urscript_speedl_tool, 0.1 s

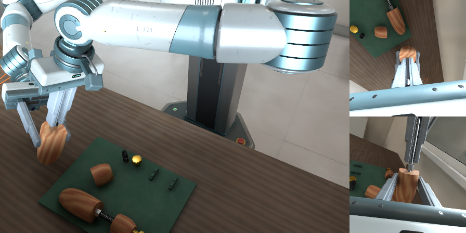R -282 561 439, 51 19 -84, -75 -38 -54, 57. L -259 503 447, -42 91 -5, -66 -34 -68, 8. Base. Camera 748, 0 74 67, 100 -1 0

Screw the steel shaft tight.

speedl(in_tool([0.000, 0.000, 0.000, 0.00, 0.00, 0.00]), a=5) # right
rq_move(162) # right
speedl(in_tool([0.000, 0.000, 0.000, 0.02, 0.01, 2.13]), a=5) # left
rq_move(255) # left
set_base([0.000, 0.000, 0.00])
